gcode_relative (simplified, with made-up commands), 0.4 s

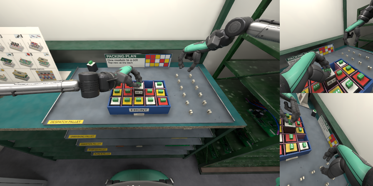R 556 -231 162, 0 0 -100, 76 65 0, 25, tips 15 26 125, 24 67 126, 6 66 126, -10 40 66, -21 40 59. L 474 1 136, 18 -56 -81, -93 17 -33, 6, tips 14 -37 124, 24 -57 125, 5 -59 125, -10 -43 56, -22 -42 51. Base. Head -1 43. Camera 124 -1 463, 66 -1 -75, -1 -100 0

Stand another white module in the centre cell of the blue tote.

T2 G91 G1 X0.5 Y-1.2 Z-36.9 A0.0 B0.0 C0.0 S0.0
